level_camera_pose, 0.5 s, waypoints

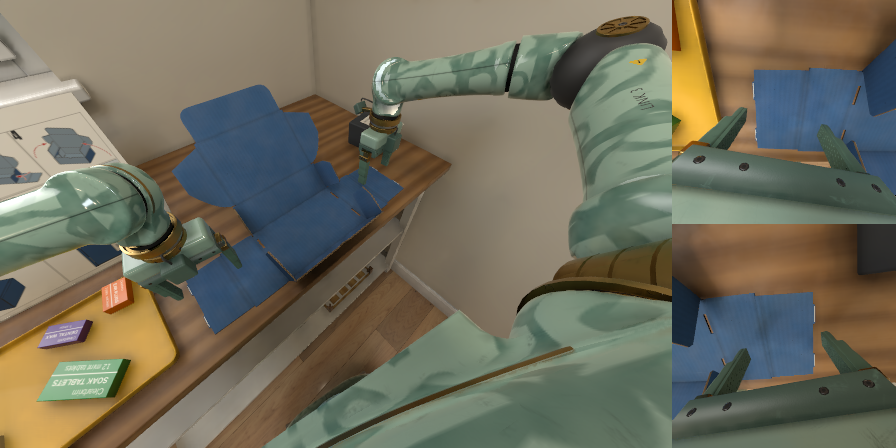R 105 398 484, -3 100 -4, 65 5 76, 99. L -238 390 171, 4 100 2, 84 -5 54, 99. Base. Camera 1242, 0 80 60, 100 0 0
R526600371497600496565505576099 L441598293504600502584495554099 B500500500

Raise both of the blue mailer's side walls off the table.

R527608371497600496570505571099 L440608292504600502577495564099
